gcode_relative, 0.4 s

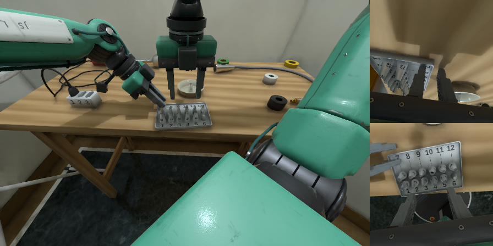R 333 -254 95, 0 1 -100, -61 -79 -1, 53. L 434 -241 22, -35 -45 -82, 79 -61 0, 20. Camera 114 -56 283, 53 -47 -70, -67 -75 0

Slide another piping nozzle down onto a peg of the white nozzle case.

T1 G91 G1 X-45.1 Y-58.9 Z22.5 A-0.2 B-0.2 C0.0 S93.4
T2 G91 G1 X0.0 Y-0.8 Z5.3
